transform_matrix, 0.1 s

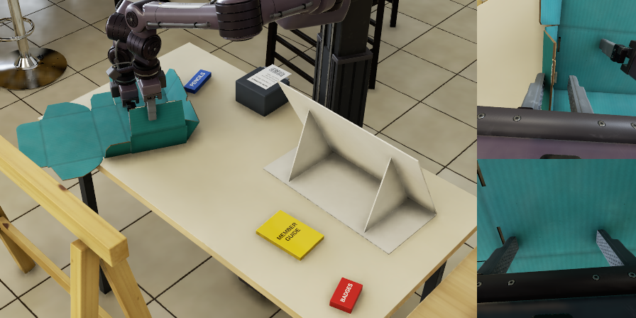R 549 -10 15, 1 0 -100, -1 100 0, 109. L 512 149 130, 0 -2 -100, 0 -100 2, 31. Base. Camera 747 1657 1240, -23 -73 -65, -95 30 0
right matrix: -1.000 -0.006 0.012 0.549 -0.006 1.000 -0.001 -0.010 -0.012 -0.001 -1.000 0.015; gripper: 0.109
left matrix: 1.000 0.004 -0.001 0.512 0.004 -1.000 -0.020 0.149 -0.001 0.020 -1.000 0.130; gripper: 0.031
base: 0.000 0.000 0.000

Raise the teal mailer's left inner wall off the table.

right matrix: -1.000 -0.008 -0.004 0.543 -0.008 1.000 -0.018 -0.011 0.004 -0.018 -1.000 0.000; gripper: 0.110
left matrix: 1.000 0.006 0.001 0.513 0.006 -1.000 -0.013 0.150 0.001 0.013 -1.000 0.134; gripper: 0.064
base: 0.000 0.000 0.001
